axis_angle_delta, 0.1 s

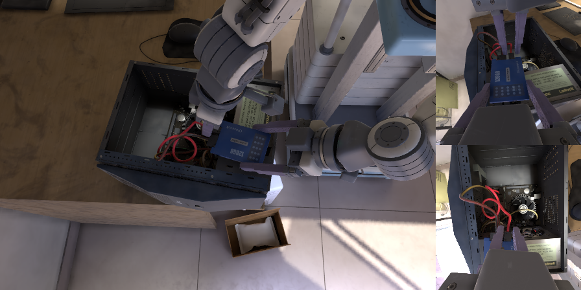R 494 -593 209, -6 -18 -98, -95 31 0, 18. L 532 -508 197, -22 -73 -65, -96 29 0, 69. Camera 721 -540 728, -34 -6 -94, -5 100 -5

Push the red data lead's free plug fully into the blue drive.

right position: 0.0 -0.1 -0.2; rotation: -0.30 0.08 0.95 1.6; gripper: 1.8
left position: 0.0 0.0 0.0; rotation: -0.69 0.20 -0.69 0.1; gripper: 5.9
